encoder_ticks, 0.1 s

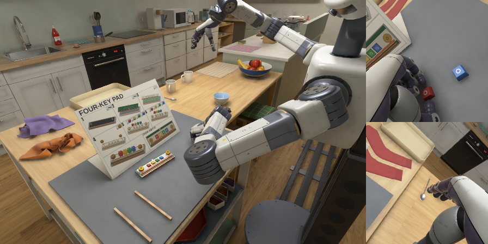R joints 108 29 -77 87 -106 93 -125, 616 -108 401, 0 0 -100, 100 0 0, 96, tips 15 -12 123, 21 106 124, 4 106 125, -13 107 122, -28 104 102. L joints 60 43 -86 119 26 -75 76, 494 115 7, 0 0 -100, -100 10 0, 15, tips 17 -26 107, 17 -69 108, 7 -43 74, -10 -40 66, -21 -39 60. Torso joints 626. Base. Camera 99 828 633, 49 -70 -53, -83 -56 -3
3281,2381,1178,3034,837,3107,626,96,15,-12,123,21,106,124,4,106,125,-13,107,122,-28,104,102,2726,2543,1068,3400,2348,1198,2917,15,17,-26,107,17,-69,108,7,-43,74,-10,-40,66,-21,-39,60,626,0,0,2048

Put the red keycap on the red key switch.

3281,2381,1178,3034,838,3107,626,96,15,-12,123,21,106,124,4,106,125,-13,107,122,-28,104,102,2735,2542,1054,3399,2347,1202,2927,16,17,-26,107,17,-69,108,7,-43,74,-10,-40,66,-22,-39,59,626,0,0,2048
